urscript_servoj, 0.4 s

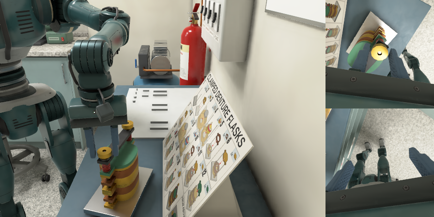R joints 119 47 -94 114 -65 97 -112, 378 -176 1225, 0 0 -100, 0 -100 0, 110. L joints 83 6 -85 49 -99 88 11, 593 58 1019, 0 1 -100, -52 -85 -1, 38. Torso joints 502. Base. Camera 1038 -150 1347, -69 58 -43, 65 76 0
servoj([2.0800, 0.8232, -1.6488, 1.9861, -1.1331, 1.7005, -1.9627]) # right
rq_move(0) # right
servoj([1.4408, 0.1109, -1.4837, 0.8537, -1.7217, 1.5442, 0.1875]) # left
rq_move(167) # left
set_torso([0.502])
set_base([0.000, 0.000, 0.0000])

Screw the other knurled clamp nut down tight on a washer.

servoj([1.4299, 0.1165, -1.4591, 0.8668, -1.7477, 1.5531, 1.1273]) # left
set_base([0.000, 0.000, 0.0003])
